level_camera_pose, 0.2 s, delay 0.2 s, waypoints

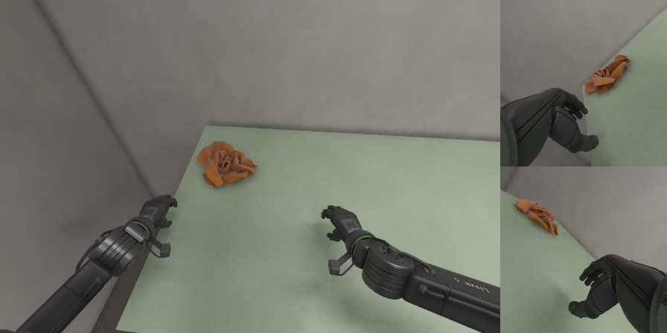R 218 516 270, -4 93 37, -9 -37 92, 38, tips 13 14 104, 17 65 105, 3 64 105, -11 65 103, -23 66 92. L -234 519 309, 4 91 40, -9 41 -91, 38, tips 12 -14 104, 18 -65 105, 3 -65 105, -10 -65 102, -23 -67 92. Base. Head 6 46. Camera 1382, 0 72 70, 100 0 0
R555629317496593537491463592038t500500500i500500500m500500500r500500500l500500500 L442630327504591540491541409038t500500500i500500500m500500500r500500500l500500500 B500500500 E500500

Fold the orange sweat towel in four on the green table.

R545624332482591537495462592024t500507500i500493500m500491500r500491500l500492500 L442630327504591541491541409038 E501500
